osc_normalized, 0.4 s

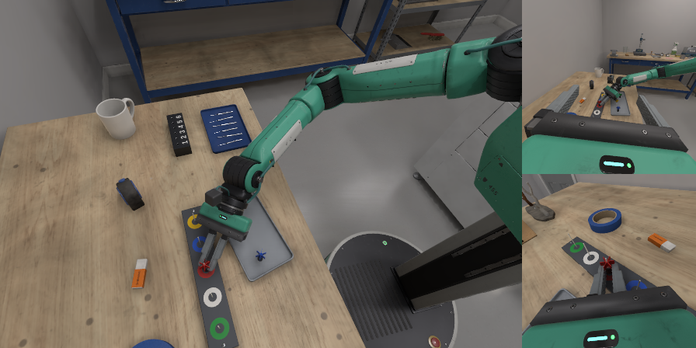R 715 -99 36, 51 70 -50, 81 -59 0, 12. L 578 191 323, 28 -95 -10, -95 -27 -16, 110. Camera 673 82 625, -17 -54 -82, -97 22 6

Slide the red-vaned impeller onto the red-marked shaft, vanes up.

[0.000, 0.000, -0.015, 0.000, 0.000, 0.000, 0.86, 0.000, 0.000, 0.000, 0.000, 0.000, 0.000, -1.00]
